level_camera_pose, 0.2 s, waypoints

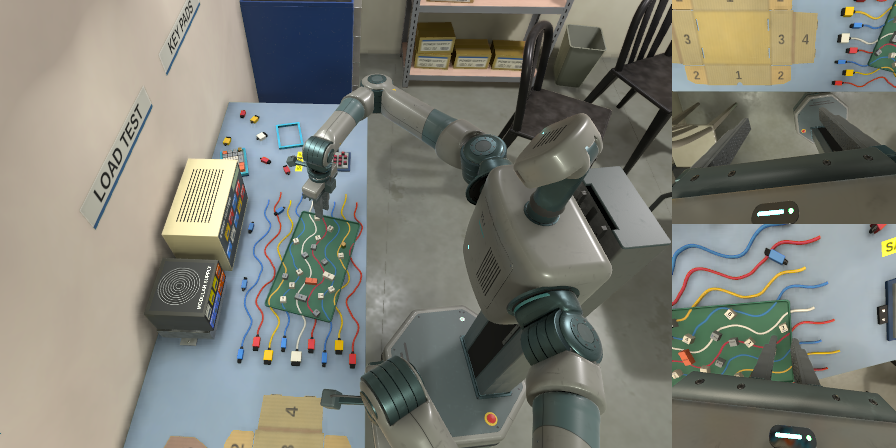R -58 1059 815, 0 100 1, 48 -1 88, 26. L 68 845 148, 0 100 0, -10 0 100, 128. Base. Camera 1119, -1 81 58, 100 1 0
R486765454500600501548499588026 L517711287500600500490500600128 B500500500

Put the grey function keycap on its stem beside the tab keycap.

R486765437500600500558500581026
